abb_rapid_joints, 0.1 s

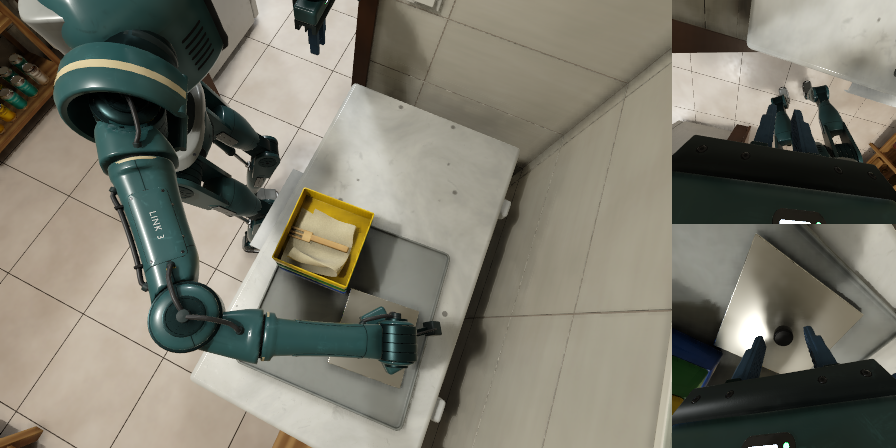R joints 67 77 -81 68 -90 76 -30, 419 -591 50, 0 0 -100, 36 -93 0, 54. L joints 89 27 -78 118 94 -100 64, 347 56 208, 0 -1 -100, -46 -89 1, 22. Torso joints 438. Base. Camera 320 -553 779, 4 30 -95, 100 -10 2
T_ROB_R: MoveAbsJ [67.2,76.8,-80.9,68.4,-90.1,75.9,-29.6], vmax, fine, tool0;
T_ROB_R: g_MoveTo 54.0;
T_ROB_L: MoveAbsJ [88.6,27.1,-78.2,118.5,94.2,-99.8,64.3], vmax, fine, tool0;
T_ROB_L: g_MoveTo 22.0;
Set_torso [438.0];
Set_base [0.0,0.0,0.0];

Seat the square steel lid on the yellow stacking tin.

T_ROB_R: MoveAbsJ [65.7,76.2,-81.3,67.5,-89.7,73.9,-29.9], vmax, fine, tool0;
Set_base [0.0,-0.1,0.0];
